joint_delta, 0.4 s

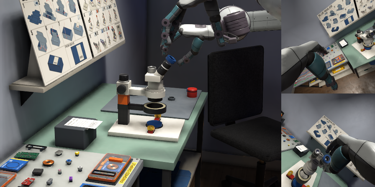R joints 107 32 -81 131 12 -93 75, 682 49 287, 57 0 -82, 80 20 56, 48, tips 21 23 153, 34 92 155, 9 93 155. L joints 95 88 -35 123 85 -86 35, 567 445 426, 0 0 -100, -100 0 0, 119, tips 22 14 152, 30 -130 154, 6 -130 154. Torso joints 412. Base. Camera 436 1715 662, 21 -93 -30, -98 -22 1

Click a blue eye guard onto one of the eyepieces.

R513498504513516483502499t500500500i500500500m500500500 B500500500
